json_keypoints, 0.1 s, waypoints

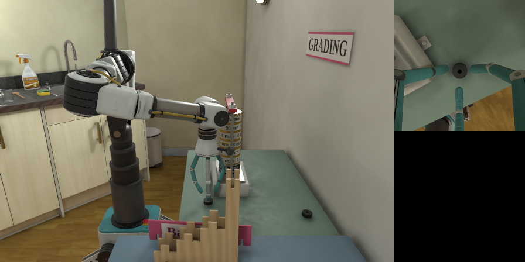R 393 -432 45, 1 0 -100, -88 -47 -1, 43, tips 0 -28 199, 24 14 199, -24 14 200. Base. Camera 356 -1303 569, 0 95 -33, 100 -1 -2
{"arm": {"points": [392.6, -432.0, 164.8, 421.1, -417.1, 45.0, 365.8, -446.5, 44.6], "thumb": [0.0, -27.9, 199.4], "index": [23.9, 14.0, 199.2], "middle": [-23.9, 13.7, 199.7]}, "base": [0.0, 0.0, 0.000]}

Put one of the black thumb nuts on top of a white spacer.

{"arm": {"points": [392.8, -431.6, 148.7, 421.3, -416.6, 28.9, 366.0, -446.0, 28.5], "thumb": [0.0, -28.0, 199.3], "index": [24.0, 14.0, 199.1], "middle": [-23.7, 13.7, 199.6]}, "base": [0.0, 0.2, 0.000]}
